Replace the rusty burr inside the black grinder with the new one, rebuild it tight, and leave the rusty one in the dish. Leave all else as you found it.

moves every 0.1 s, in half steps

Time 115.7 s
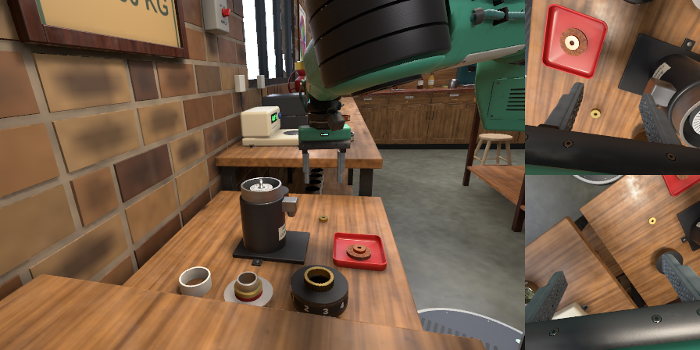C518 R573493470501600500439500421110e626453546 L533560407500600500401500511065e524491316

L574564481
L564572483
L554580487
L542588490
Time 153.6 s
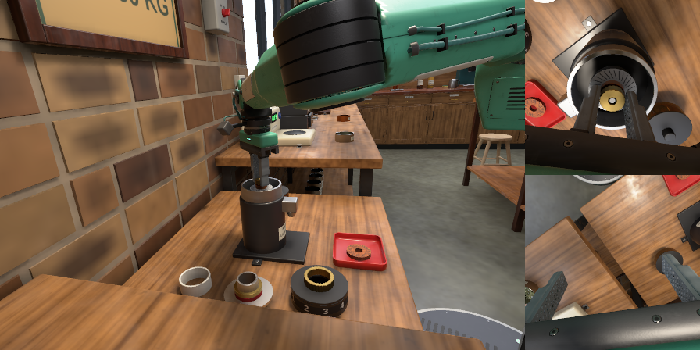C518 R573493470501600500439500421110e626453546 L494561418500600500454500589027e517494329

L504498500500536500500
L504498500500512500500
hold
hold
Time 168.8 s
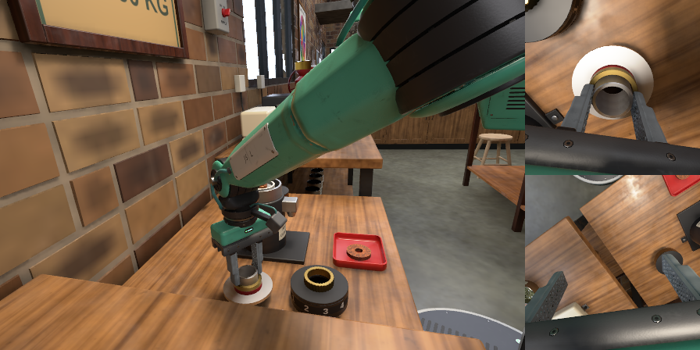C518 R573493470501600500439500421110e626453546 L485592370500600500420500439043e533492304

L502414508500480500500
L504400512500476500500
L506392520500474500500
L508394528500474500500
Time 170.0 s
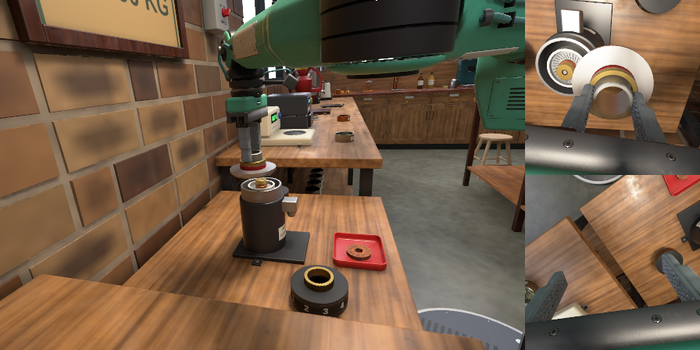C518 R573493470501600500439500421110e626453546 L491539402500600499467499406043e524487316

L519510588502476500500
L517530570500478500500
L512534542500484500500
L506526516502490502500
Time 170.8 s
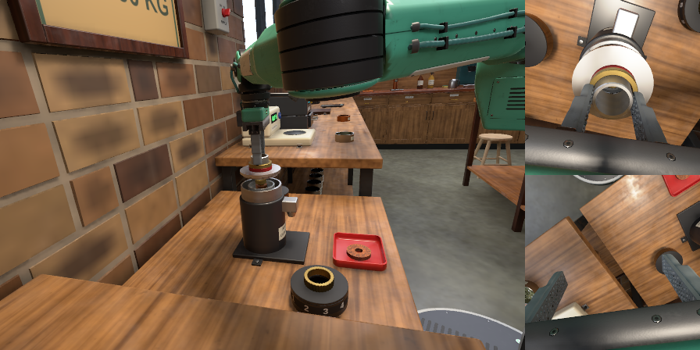C518 R573493470500600500439500421110e626453546 L494547418500600500485500401043e517491329

L504498500
L504502500
L504512500
L504522500
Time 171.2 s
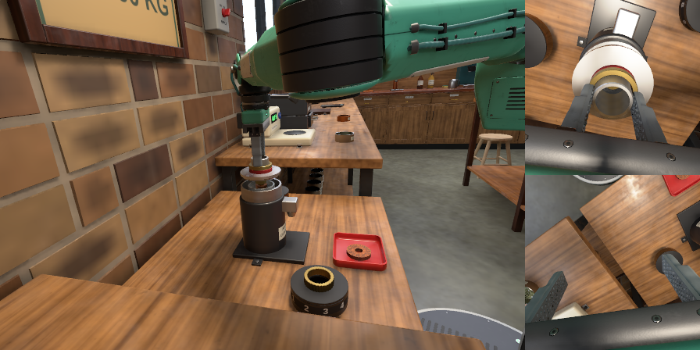C518 R573493470501600500439500421110e626453546 L494549418500600500485500401043e517492329

L504526500
L502522500
L504516500e498500504
L504508500
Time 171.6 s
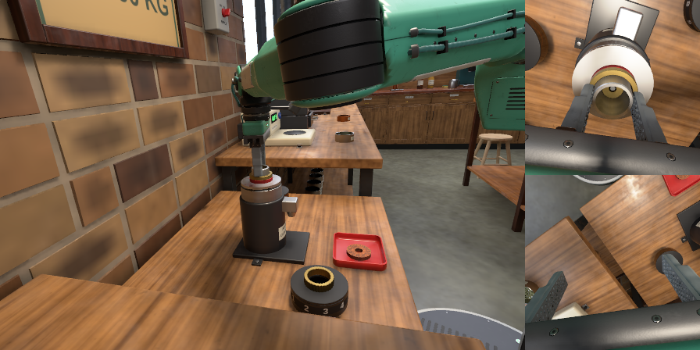C518 R573493470501600500439500421110e626453546 L494554418500600500485500401043e517493329

L504502500
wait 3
L504498500
L504500500
hold
hold
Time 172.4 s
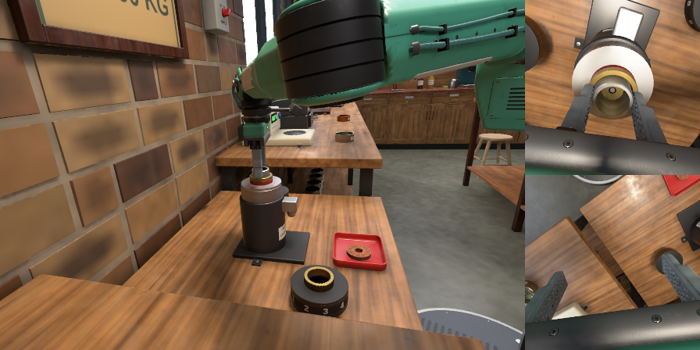C518 R573493470500600500439500421110e626453546 L494555418500600500485500401043e517493329

L504504500500500500529
hold
hold
hold
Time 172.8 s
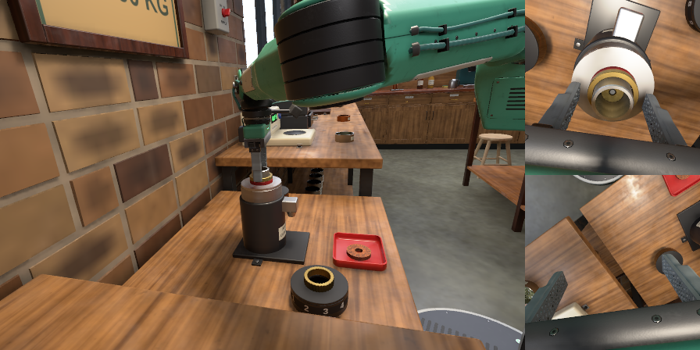C518 R573493470501600500439500421110e626453546 L494556418500600500485500401072e517494329

L502494500
L504488500
L504478502
L502468502
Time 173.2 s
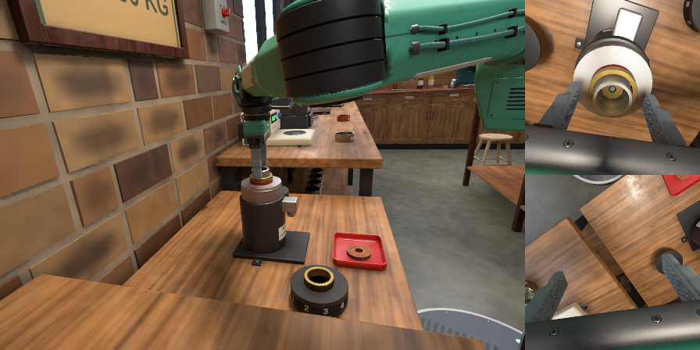C518 R573493470501600500439500421110e626453546 L494553418500600500485500401072e517493329

L508462490500494500500
L518456470500484500500
L529462448500474500500
L541478426500468500500
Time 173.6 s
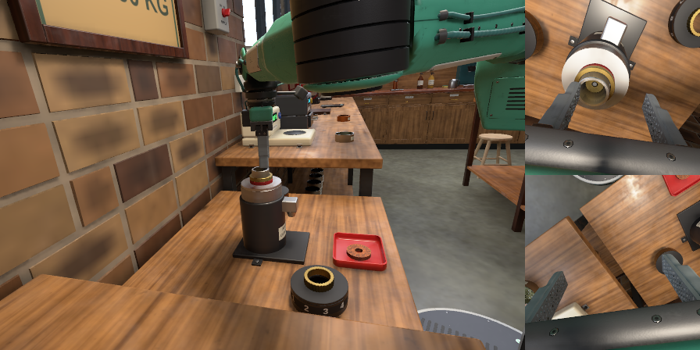C518 R573493470501600500439500421110e626453546 L498545410500600500499500400072e520490322

L547494415500464500500
L549508413500464500500
L547520415500464498500
L545530420500466498500
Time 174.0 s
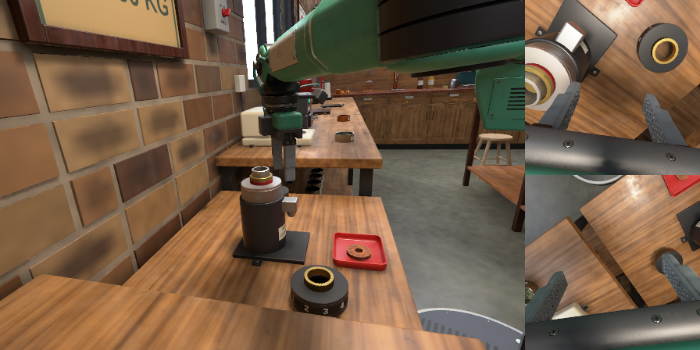C518 R573493470501600500439500421110e626453546 L508548391500600500527500404072e533487304

L545542424500464500500
L541552428500464500500
L537562434500466500500
L533572442498464500500
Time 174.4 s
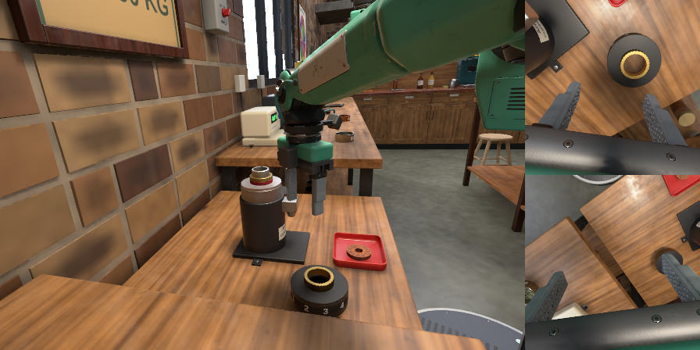C518 R573493470500600500439500421110e626453546 L516561375500600500552500415072e546482292

L529580452500464498500
L522586464500466500500
L516586474500466500500
L512580484500470500500
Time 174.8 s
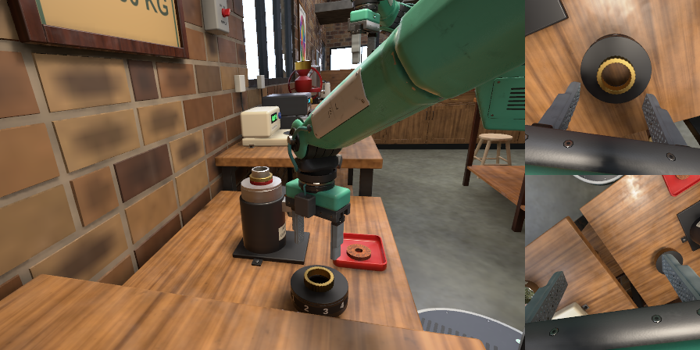C518 R573493470501600500439500421110e626453546 L520581367500600500573500431072e548482291

L508564492500476500500
L504542498500484500500
L502520500500492500500
hold
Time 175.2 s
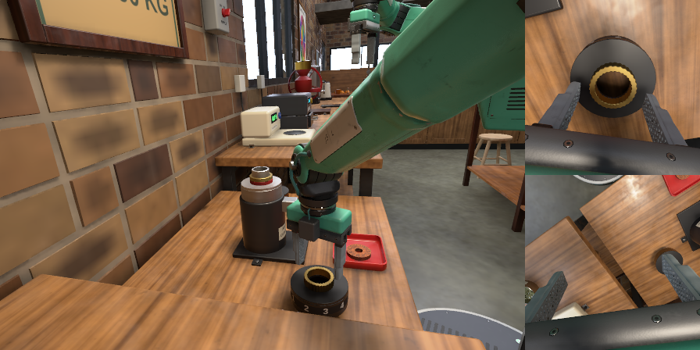C518 R573493470501600500439500421110e626453546 L520589367500600500579500439072e545484293

L504498500
hold
L502498500
L502502500
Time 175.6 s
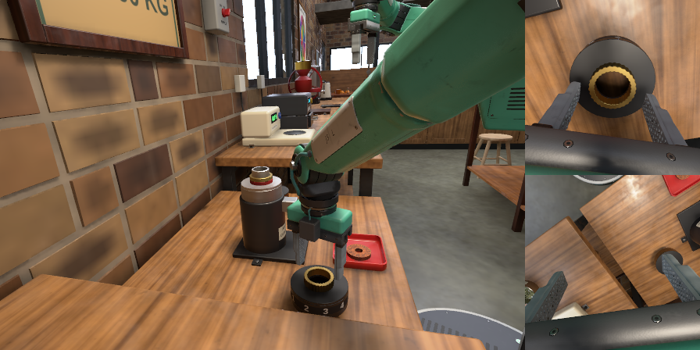C518 R573493470500600500439500421110e626453546 L521589367500600500579500439072e545484293

L502508500
L504518498
L504528500
L502526500
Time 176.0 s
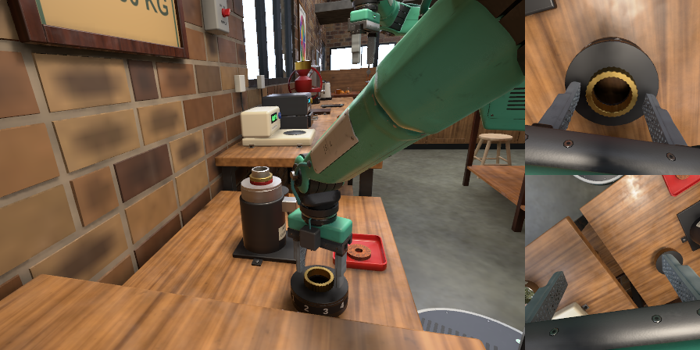C518 R573493470500600500439500421110e626453546 L521594367500600500579500439072e543486294

L502518500
L502508500
hold
hold
L504498502500500502460
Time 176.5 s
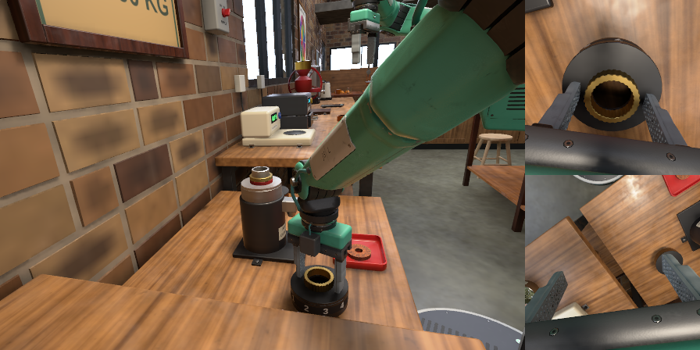C518 R573493470500600500439500421110e626453546 L521596366500600500579500439072e542487295

L502498502500498502460
L502498500500500500460
L502496500500500500490
L502496500500500500490
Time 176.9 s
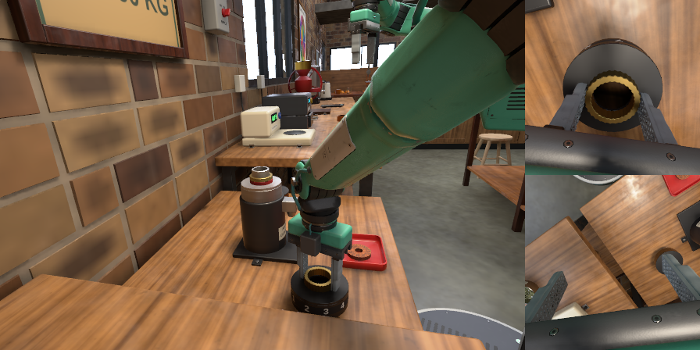C518 R573493470501600500439500421110e626453546 L521596367500600500580500439058e542487295

L502494500500500500490
L502490500
L504482500
L504472500
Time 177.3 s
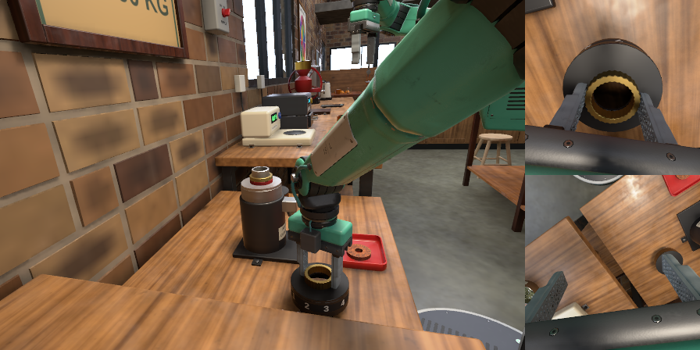C518 R573493470501600500439500421110e626453546 L521594366500600500580500439058e543486294

L502456502500498500500
L500440502500494500500
L500418504500490500500
Re498502500 L498402508500488500500e528484480
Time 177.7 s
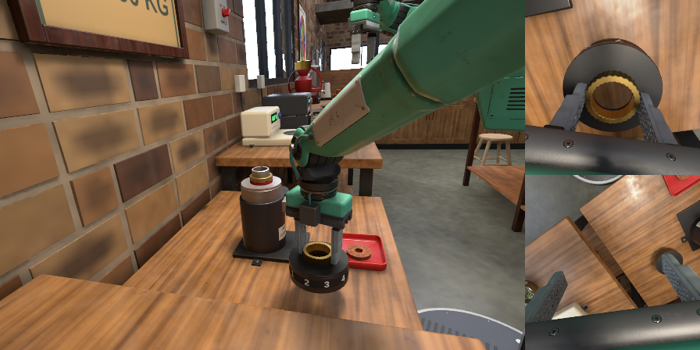C518 R573493470501600500439500421110e626453546 L520579367500600500583500444058e547482291

L494394514500488500500
L492394520500488500500
L488396528498488500500
L482398536498488500500
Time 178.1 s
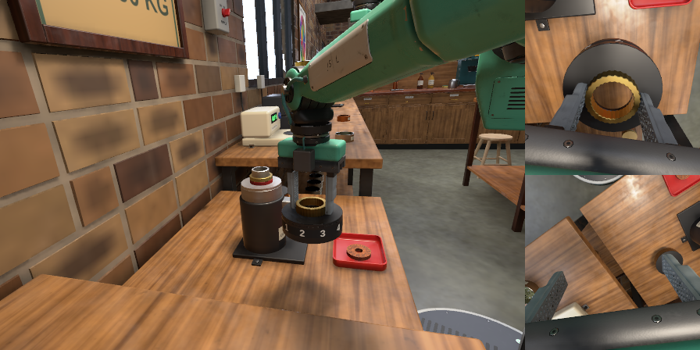C518 R573493470501600500439500421110e626453546 L518556372500600500588500452058e551480288

L478404546500488500500
L475410554500488500500
L469420564500488502500
L463432574500488502500
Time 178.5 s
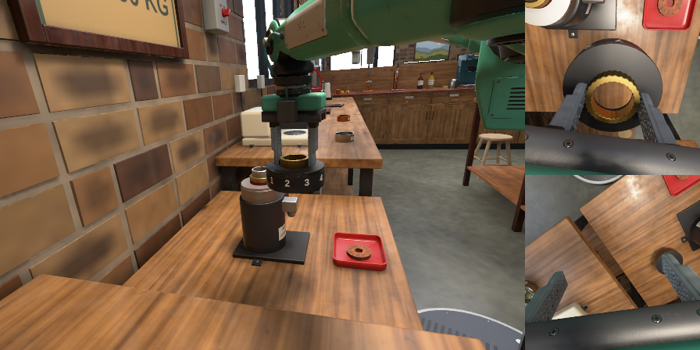C518 R573493470501600500439500421110e626453546 L511538385500600500592500460058e542483296

L459446584500488500500
L457462590500488500500e423512583
L455480592500488502500e429508589
L453496591502490502500e439510587
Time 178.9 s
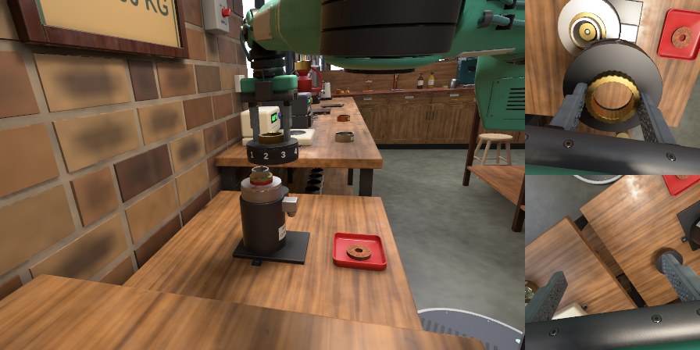C518 R573493470501600500439500421110e626453546 L501531405500600499595500469058e525486314

L459516582502490500500e451516579
L467530568500490500500e461516572
L482532542500492502500
L492524520
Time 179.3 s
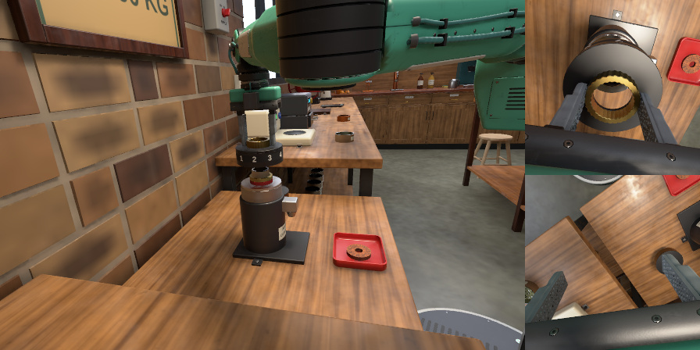C518 R573493470501600500439500421110e626453546 L494537418500600500597500475058e517489328

L500514504
hold
hold
hold
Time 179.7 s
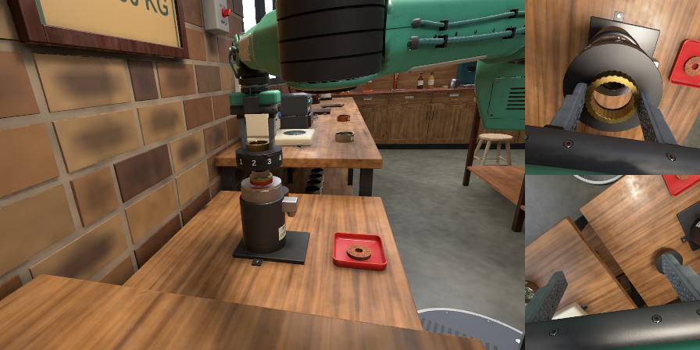C518 R573493470500600500439500421110e626453546 L494538418500600500597500475058e517490329

L504502502
L504506504
L504520502
L504534500
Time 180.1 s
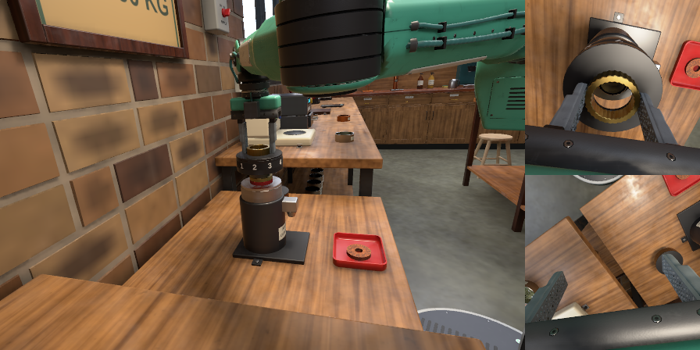C518 R573493470501600500439500421110e626453546 L494542418500600500597500475058e517490329

L502540500
L502536502
L504526500
L504514500
